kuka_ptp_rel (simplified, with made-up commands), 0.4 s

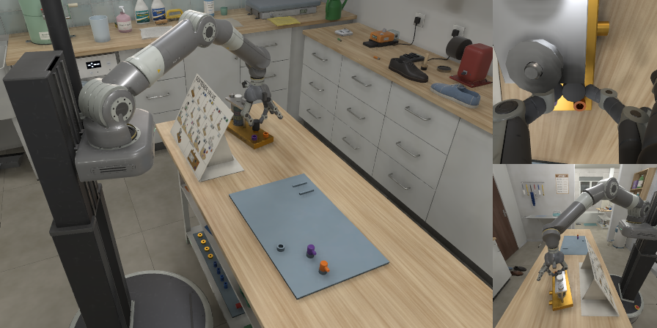R joints -43 66 2 60 -19 63 4, 576 488 89, 0 0 -100, 92 40 0, 28, tips 0 -28 176, 30 108 170, 0 23 178, -30 109 169. Torso joints 881. Base. Camera 269 -1061 936, 14 81 -57, 99 -17 0

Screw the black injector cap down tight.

PTP_REL {A1 -0.54, A2 0.08, A3 -0.98, A4 -0.23, A5 0.93, A6 0.45, A7 5.02}
GRIP(31.3)
SET_thumb({thumb_x 0.0, thumb_y -11.4, thumb_z 2.5})
SET_index({index_x 0.0, index_y 5.8, index_z -3.5})
SET_middle({middle_x 0.0, middle_y 15.7, middle_z 4.3})
SET_ring({ring_x 0.0, ring_y 1.6, ring_z -1.6})
